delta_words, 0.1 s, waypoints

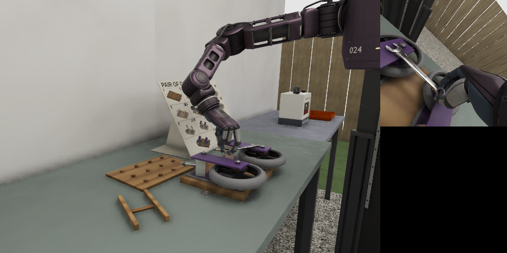R 104 211 693, 2 100 -2, 80 -3 -60, 13, tips 14 25 104, 20 51 105, 5 50 105, -9 36 47, -18 35 42. Base. Camera 307, 0 21 98, 100 -1 0

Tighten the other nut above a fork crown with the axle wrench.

R right 12 down 5 away 18 cw 1 close 12t500513496i498492497m500494497r500500500l500500500 B500500500
